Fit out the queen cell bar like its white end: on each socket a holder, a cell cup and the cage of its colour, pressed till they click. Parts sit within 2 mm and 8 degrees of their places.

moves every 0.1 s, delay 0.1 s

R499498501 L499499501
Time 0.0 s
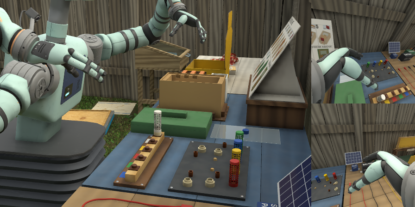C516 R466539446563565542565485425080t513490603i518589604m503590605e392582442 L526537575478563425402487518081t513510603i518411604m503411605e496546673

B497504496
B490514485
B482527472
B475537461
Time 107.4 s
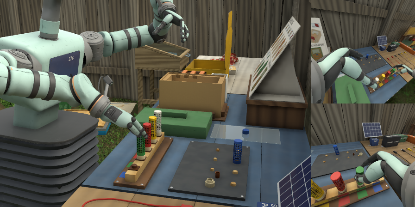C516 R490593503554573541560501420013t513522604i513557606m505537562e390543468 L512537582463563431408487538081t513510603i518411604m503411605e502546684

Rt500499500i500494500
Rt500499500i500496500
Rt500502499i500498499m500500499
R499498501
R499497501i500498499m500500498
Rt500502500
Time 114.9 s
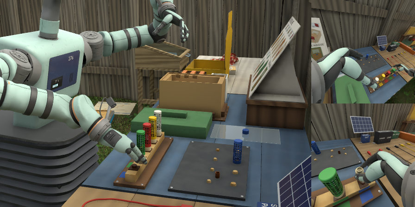C516 R488605487558574533549500413010t513522604i513554605m506537555e387546467 L512537582463563431408487538081t513510603i518411604m503411605e502546684

R493501502t501506499i501494499
Rt500504499i500496499m500500501
Rt500505499i501496499m500500502
hold
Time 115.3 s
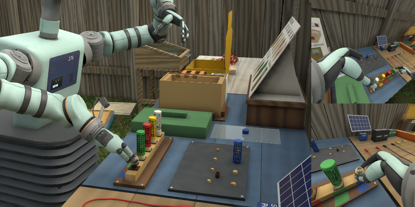C516 R486606488558575532548501412011t513522604i513554606m506537555e385546467 L512537582463563431408487538081t513510603i518411604m503411605e502546684

hold
hold
hold
R500499500
hold
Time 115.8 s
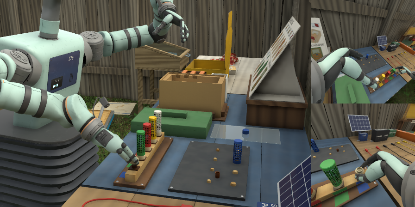C516 R486606488558575532548501412011t513522604i513554606m506537556e386546467 L512537582463563431408487538081t513510603i518411604m503411605e502546684

hold
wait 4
R499499500
R499501500
R499502501
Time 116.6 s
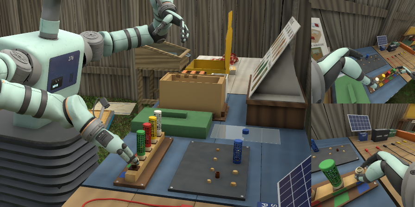C516 R486606487558575532548501412011t513522604i513554606m506537556e386546467 L512537582463563431408487538081t513510603i518411604m503411605e502546684

R499502501
hold
hold
hold
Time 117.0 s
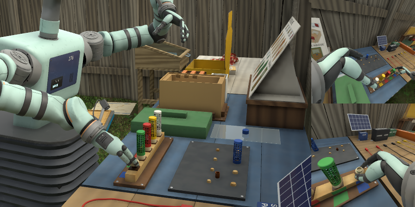C516 R486607488558575532548501412011t513522604i513554606m506537556e386547467 L512537582463563431408487538081t513510603i518411604m503411605e502546684

Rt500502500i500498500
Rt500501500i500499500
Rt500499500i500501500
Rt500498500i500502500
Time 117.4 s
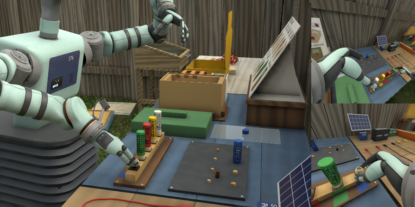C516 R486607488558575532548501412014t513520605i513557606m506537556e386547467 L512537582463563431408487538081t513510603i518411604m503411605e502546684

Rt500498500i500502500
Rt500497500i500503500
Ri500504500m500500502
Rm500499504
Rm500500504
Rm500500504
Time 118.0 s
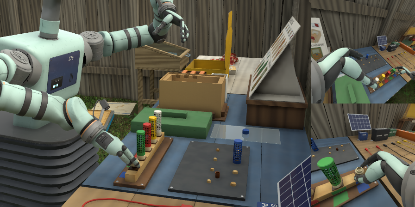C516 R486607488558575532548501412018t513518605i513560606m506536560e386547467 L512537582463563431408487538081t513510603i518411604m503411605e502546684

R499493501498500499500
R499485502495500497500
R499484502495500497500t500505500i500493499
R499491501497500498500
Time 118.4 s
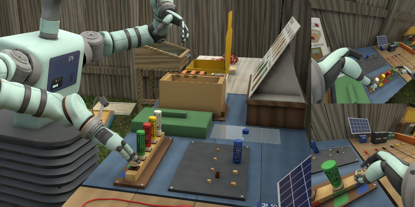C516 R486603488560575529548495412017t513519605i513559606m506537562e385546468 L512537582463563431408487538081t513510603i518411604m503411605e502546684

Rt500505500i500494500
Rt500505500
Rt500503499i500497499
Rt500501500i500499500
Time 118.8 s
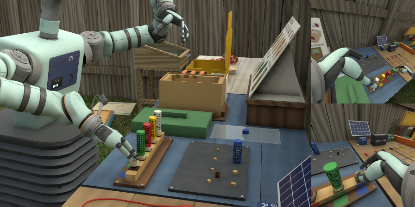C516 R486603488561575528548494413007t513525604i513552605m506537562e385546468 L512537582463563431408487538081t513510603i518411604m503411605e502546684

Rt500501500
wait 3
R499502501
R500505501
R499506501
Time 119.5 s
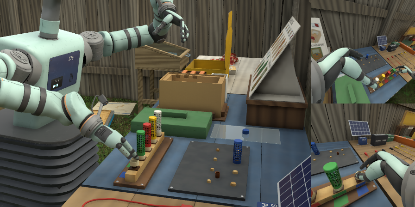C516 R486604488561575528548494412006t513526604i513553606m506537562e385546467 L512537582463563431408487538081t513510603i518411604m503411605e502546684

R499505501
R499502501t499500500
hold
Ri500496500
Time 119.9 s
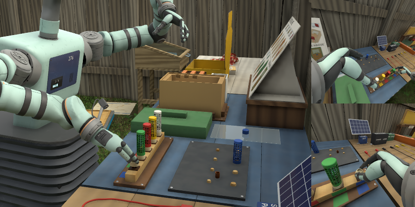C516 R486605488561574528548494413007t514525604i513553606m506537562e386547467 L512537582463563431408487538081t513510603i518411604m503411605e502546684

Rt499500500i501494500
Ri500496500
Rt499505499i500495498
Rt500509498i501493497m500500497
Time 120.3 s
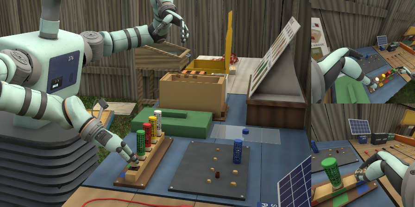C516 R486605488561575528548494412007t514524605i513551606m506537562e386547467 L512537582463563431408487538081t513510603i518411604m503411605e502546684

R499501501
Ri501493498
R499501500t499508498i501492498m500500497
hold
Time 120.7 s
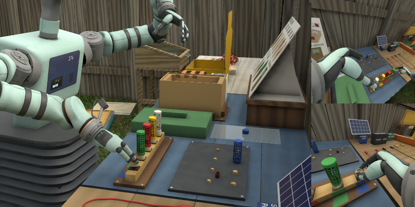C516 R486606488561574528548493413005t514526605i513551606m506537559e386547467 L512537582463563431408487538081t513510603i518411604m503411605e502546684

hold
R499505501m500500497
R499508501
R499510500
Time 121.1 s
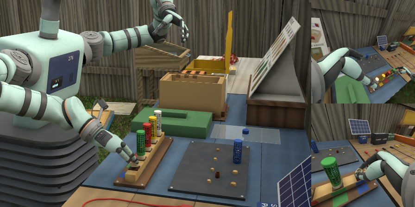C516 R486606488561574528548493413005t515526604i513551606m506537556e386548467 L512537582463563431408487538081t513510603i518411604m503411605e502546684

R500511501
R500509501
hold
hold
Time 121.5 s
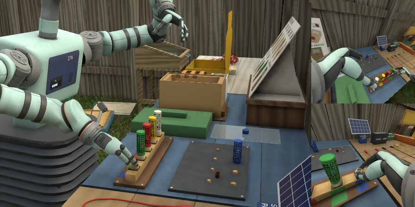C516 R485607488562574527548492413005t516527604i514551606m506537555e386549467 L511537582463563431408487538081t513510603i518411604m503411605e502546684

hold
R500503501t498505499i500493498
R501497501t499502500i500498500
R503492500t500499500i500501500
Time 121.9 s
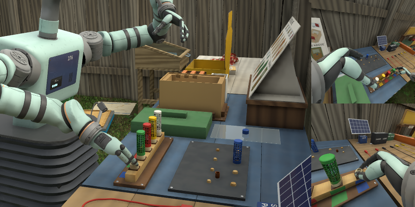C516 R486607488561574528548493413005t515526604i514551606m506537555e386548467 L512537582463563431408487538081t513510603i518411604m503411605e502546684

R507487500500499500500t501499500
R521489499501498501500t501499500i500503500
R536495498501497501500t500496500i500506500m500500502
R544500497501496501500t498497500i499505500m500500505e537514500
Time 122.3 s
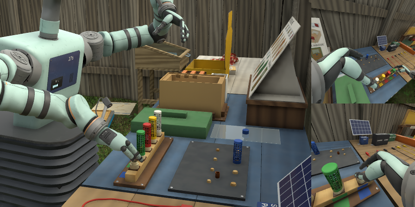C516 R493604487559575530550495414008t516525605i514553606m506537555e392550467 L512537582463563431408487538081t513510603i518411604m503411605e502546684

R545502497501496501500e538512502
R545503497501496500500t498499500m500500505e537512504
R544503496501496500500e539512507
R544503496501496500500e541510510
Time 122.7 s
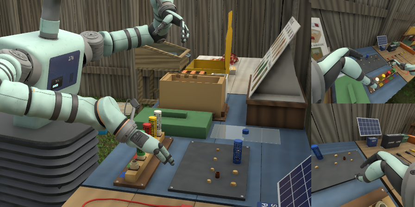C516 R513606485556575535556498417012t514522605i513558606m506537561e409555468 L512537581463563431408487538081t513510603i518411604m503411605e502546684

R543504497501496500500
R540504497501497501500
R534503498501498500500t499500500
R523501499500498500500m499500501
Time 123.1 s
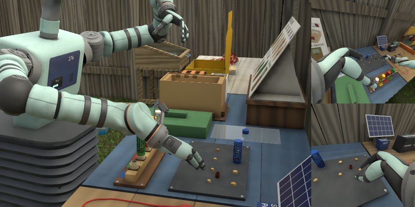C516 R531608484553575540560500420013t513522605i513558606m506537562e424558474 L512537582463563431408487538081t513510603i518411604m503411605e502546684

R513500499
R506499499
hold
hold
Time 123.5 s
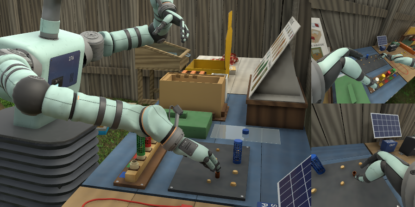C516 R537609483552575541562500421013t513522605i513558606m505537562e428558476 L512537582463563431408487538081t513510603i518411604m503411605e502546684

hold
R503506505
R508513509
R508513508
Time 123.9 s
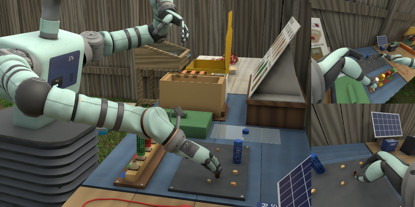C516 R539612485552575541561500421013t513522605i513558606m505537562e430561477 L512537582463563431408487538081t513510603i518411604m503411605e502546684

R505508505
R501503503
hold
hold
